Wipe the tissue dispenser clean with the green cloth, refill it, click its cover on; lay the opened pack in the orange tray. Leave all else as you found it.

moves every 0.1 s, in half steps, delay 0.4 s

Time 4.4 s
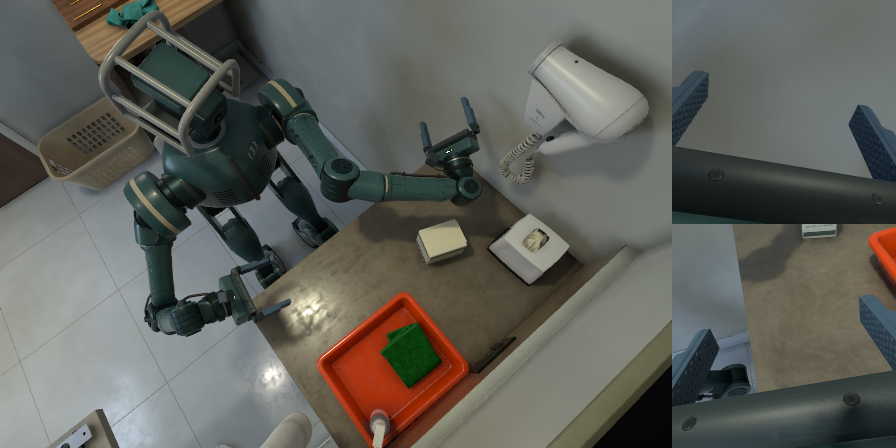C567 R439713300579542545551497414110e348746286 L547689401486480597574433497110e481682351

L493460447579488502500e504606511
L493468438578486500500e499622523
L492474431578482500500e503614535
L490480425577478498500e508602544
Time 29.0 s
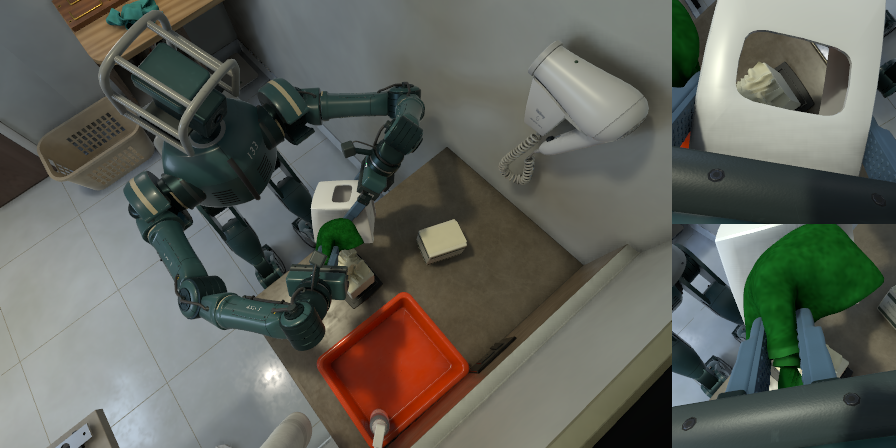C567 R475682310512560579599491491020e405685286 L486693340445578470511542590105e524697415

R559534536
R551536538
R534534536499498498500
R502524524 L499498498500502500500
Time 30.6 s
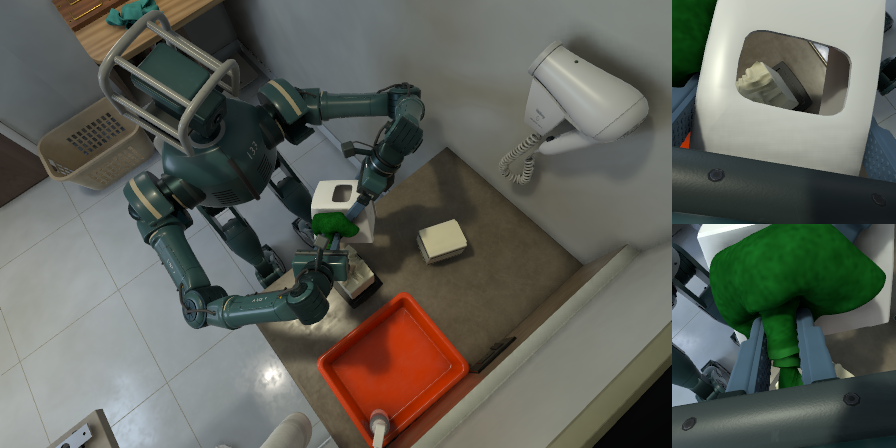C567 R476693321511560579599491492020e402697283 L486693340445578471512541590105e524696414

R467502507
R434506509
R416506510
R436500497 L503500496499494503500
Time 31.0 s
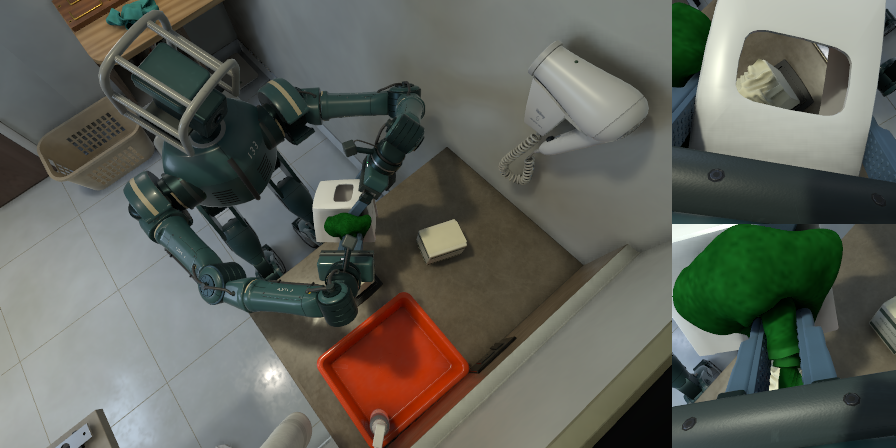C567 R487692320511560579599491493020e414688294 L487692340445578470510542590105e524696415

R470494480503500501500 L504500495500488504500
R500494468508506498500 L509502495504476511500
R514496460510514494500 L512504493508462518500
R519500464510520494500 L514504492508454523500
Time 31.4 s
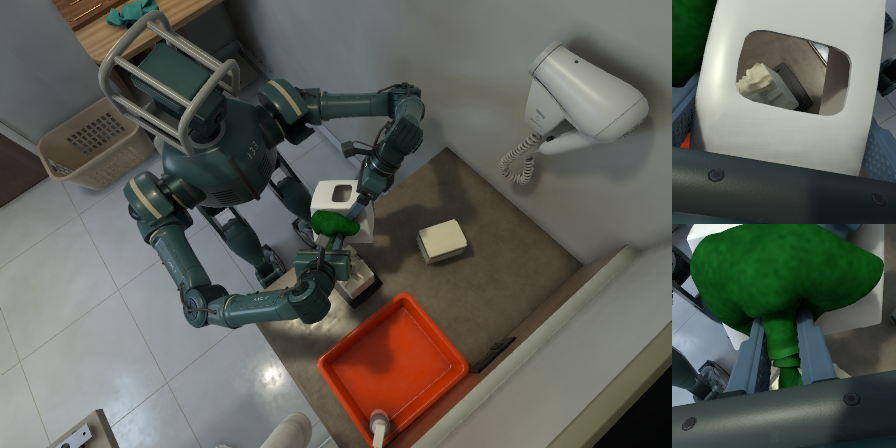C567 R474693321513560579599490491020e403696283 L486693340445578471512542590105e524696414

R518504471510522494500 L513504490508454523500
R515506478509522495500 L511504491508454523500
R513506479510522497500 L510504490508452523500
R514506483508524498500 L510502490508452523500
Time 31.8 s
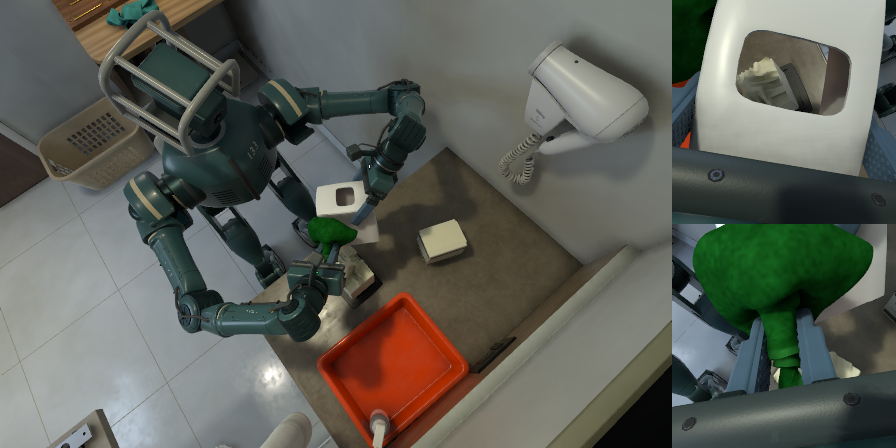C567 R474692314520555581598489483020e399698281 L488693339444574461487538592105e524698419

R515506485509524500500 L510500490508452523500
R517506489507524501500 L509500488508452523500
R521506493505524502500 L507502487508454523500
R520510507504520503500 L506502490506462519500
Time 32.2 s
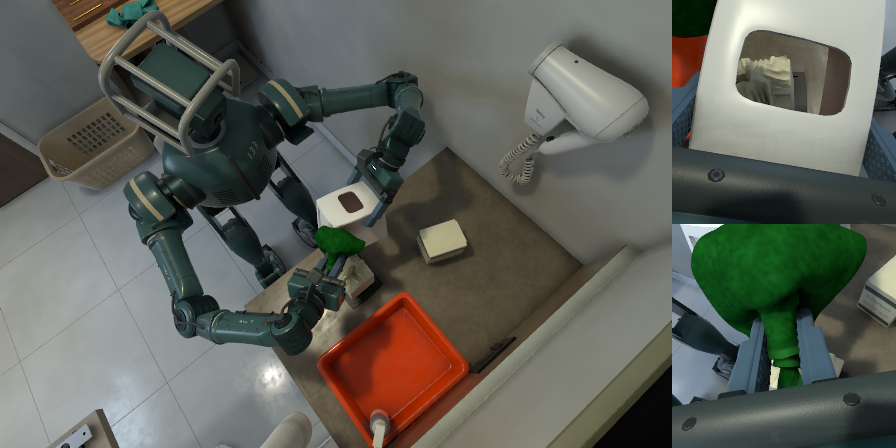C567 R478693309534549581594489467020e395702278 L490694337448567447450527582105e523699427

R511512524503516501500 L505500493505472513500
R476510539
R443508550501502502500 L498498497498496501500
R440506549 L497496495
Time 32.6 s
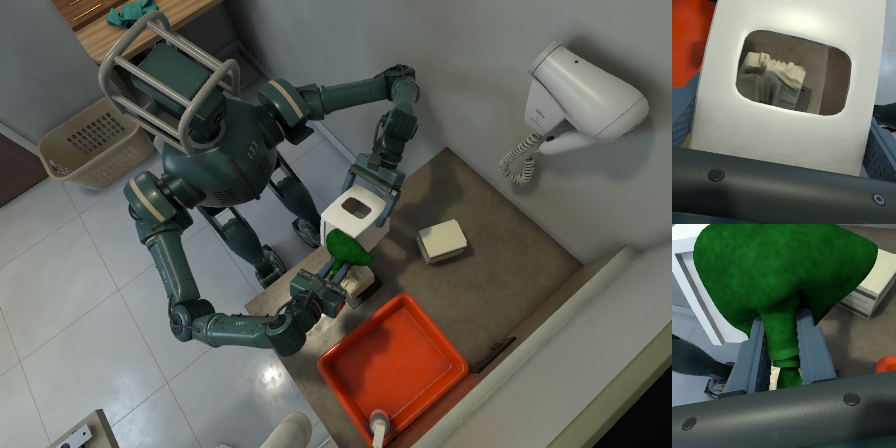C567 R482694307546545576587492452020e391705277 L492695334458563435422511561105e523699433

R459506537
R492504514
R524500494
R554496474
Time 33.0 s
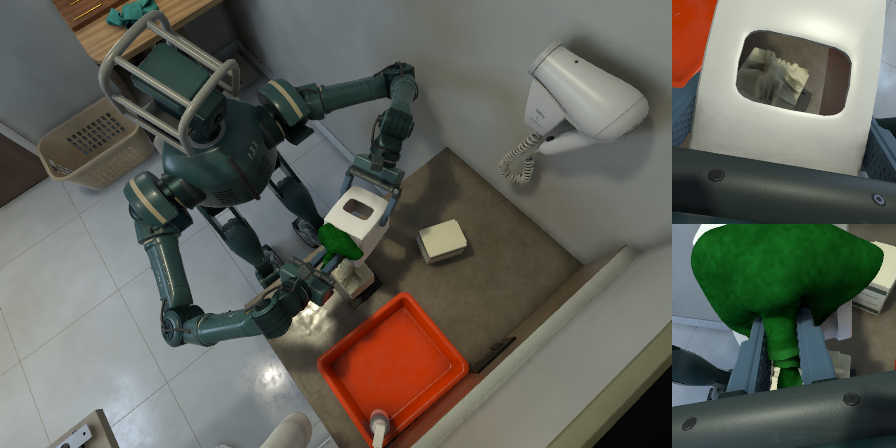C567 R475696314551545573584492446020e384710274 L492695334461563433417507555105e522699435

R572496460
R565496464
R545498477
R525498491499504498500
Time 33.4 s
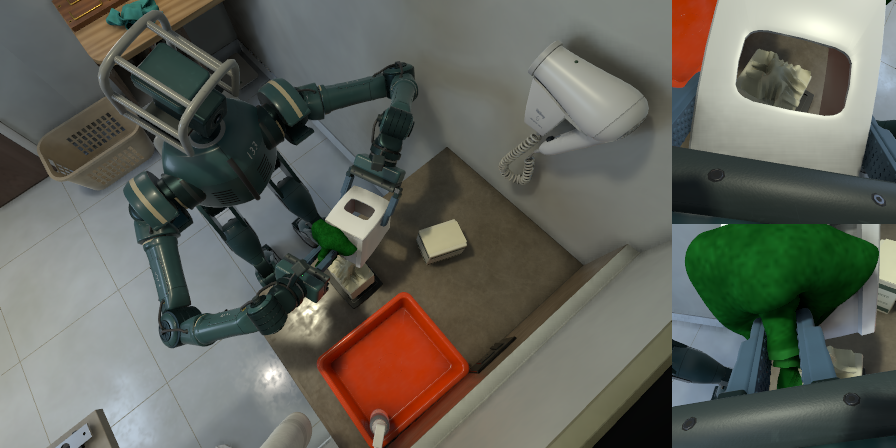C567 R475696314549546574585493448020e382710274 L493695334462563432416507553105e522699435

hold
R506500503 L492500498
hold
R503500505
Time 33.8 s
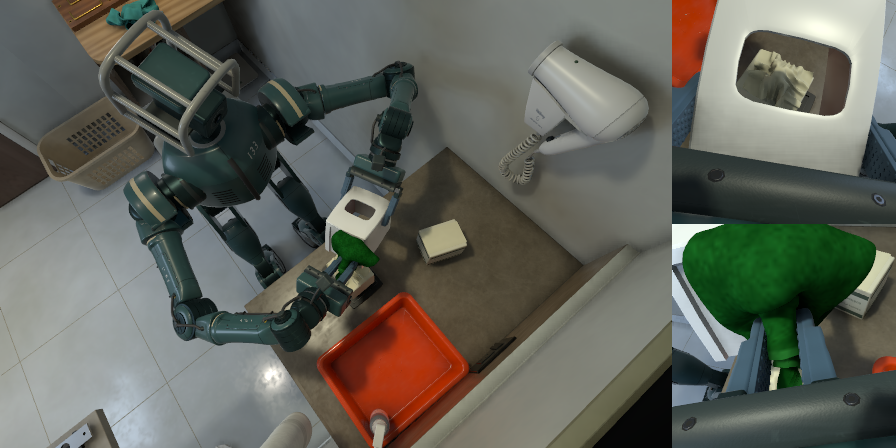C567 R485695307549545575585493448020e392706277 L493695334463563431415507552105e522699436

R490500515
R473502526
R450504542
R434506550 L497498495498500501500
R440502536 L499496494
